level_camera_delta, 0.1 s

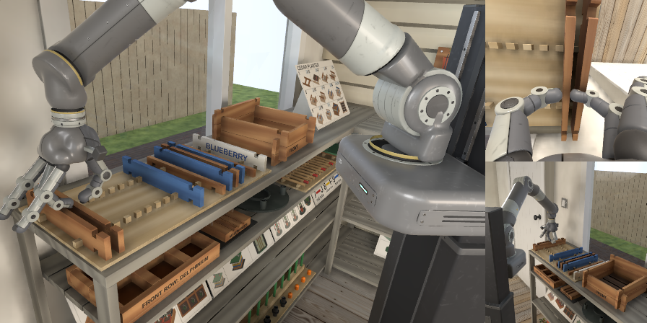R -330 389 642, -3 100 -4, -59 -5 -81, 13, tips 0 -19 158, 30 121 160, 0 17 160, -30 124 157. Base. Camera 448, 2 39 92, 100 -6 0

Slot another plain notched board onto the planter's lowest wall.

R500500500500500500494t500505500i500504497m500495500r500500500 B500500500
